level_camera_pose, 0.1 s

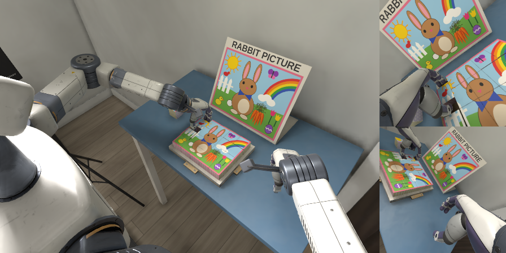R 183 606 344, 0 100 1, 24 -1 97, 54, tips 15 13 124, 24 81 125, 7 82 125, -10 40 66, -22 39 59. L -23 688 649, 1 100 -1, -70 0 -72, 54, tips 15 -12 124, 24 -81 126, 7 -81 125, -10 -41 65, -21 -39 58. Base. Camera 1588, -7 73 68, 100 10 0
R546651336500600501524499597054t500500500i500500500m500500500r500500500l500500500 L494672412501600499430500428054t500500500i500500500m500500500r500500500l500500500 B500500500

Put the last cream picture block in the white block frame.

Ri500501500 L495671413491599489431486429054r500501502
